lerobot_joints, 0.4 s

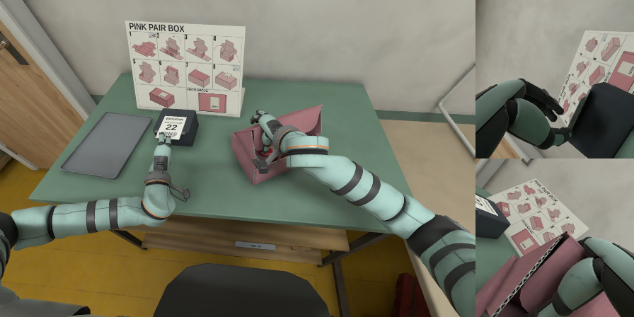R joints 41 31 -46 116 28 -73 69, 503 -8 985, 41 24 -88, 80 37 47, 77, tips 15 -12 101, 18 78 106, 3 78 105. L joints 28 56 -68 114 -30 -99 125, 484 269 931, 83 35 -43, -50 12 -86, 20, tips 13 -23 104, 18 -55 105, 3 -55 105. Torso joints 290. Base. Head 6 50. Camera 109 9 1408, 58 6 -81, 10 -100 -1
{"right_j1.pos": 41.4, "right_j2.pos": 30.6, "right_j3.pos": -45.6, "right_j4.pos": 116.3, "right_j5.pos": 27.5, "right_j6.pos": -73.1, "right_j7.pos": 69.4, "right_grip.pos": 95, "right_thumb_x.pos": 15.4, "right_thumb_y.pos": -11.6, "right_thumb_z.pos": 101.4, "right_index_x.pos": 17.6, "right_index_y.pos": 78.1, "right_index_z.pos": 105.7, "right_middle_x.pos": 3.5, "right_middle_y.pos": 77.8, "right_middle_z.pos": 105.3, "left_j1.pos": 28.5, "left_j2.pos": 56.1, "left_j3.pos": -67.9, "left_j4.pos": 113.7, "left_j5.pos": -30.0, "left_j6.pos": -98.6, "left_j7.pos": 125.1, "left_grip.pos": 25, "left_thumb_x.pos": 12.6, "left_thumb_y.pos": -22.8, "left_thumb_z.pos": 104.4, "left_index_x.pos": 18.1, "left_index_y.pos": -55.3, "left_index_z.pos": 105.2, "left_middle_x.pos": 3.4, "left_middle_y.pos": -55.3, "left_middle_z.pos": 105.3, "t1.pos": 289.5, "forward.pos": 0.0, "left.pos": 0.0, "turn_left.pos": 0.0, "pan.pos": 5.7, "tilt.pos": 49.6}

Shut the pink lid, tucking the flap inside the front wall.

{"right_j1.pos": 39.1, "right_j2.pos": 31.4, "right_j3.pos": -46.1, "right_j4.pos": 118.0, "right_j5.pos": 26.5, "right_j6.pos": -73.3, "right_j7.pos": 69.4, "right_grip.pos": 68, "right_thumb_x.pos": 13.3, "right_thumb_y.pos": 1.0, "right_thumb_z.pos": 103.1, "right_index_x.pos": 17.6, "right_index_y.pos": 78.1, "right_index_z.pos": 105.7, "right_middle_x.pos": 3.5, "right_middle_y.pos": 77.6, "right_middle_z.pos": 105.6, "left_j1.pos": 28.5, "left_j2.pos": 56.1, "left_j3.pos": -67.9, "left_j4.pos": 113.7, "left_j5.pos": -29.9, "left_j6.pos": -98.6, "left_j7.pos": 125.1, "left_grip.pos": 25, "left_thumb_x.pos": 12.4, "left_thumb_y.pos": -22.9, "left_thumb_z.pos": 104.3, "left_index_x.pos": 18.2, "left_index_y.pos": -55.5, "left_index_z.pos": 105.2, "left_middle_x.pos": 3.4, "left_middle_y.pos": -55.8, "left_middle_z.pos": 105.4, "t1.pos": 289.5, "forward.pos": 0.1, "left.pos": 0.1, "turn_left.pos": 0.0, "pan.pos": 5.6, "tilt.pos": 49.6}
